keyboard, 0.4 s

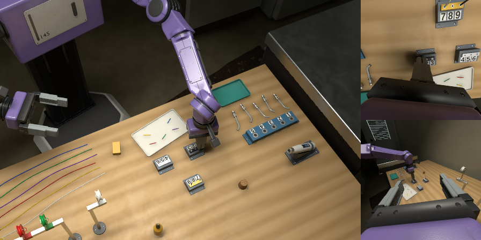R -286 896 541, 99 15 -8, -6 -12 -99, 94. L 126 1146 601, 2 100 -10, -98 0 -19, 2. Camera 1199, 4 86 52, 100 -5 0

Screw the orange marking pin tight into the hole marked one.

L> d1 q22 z7
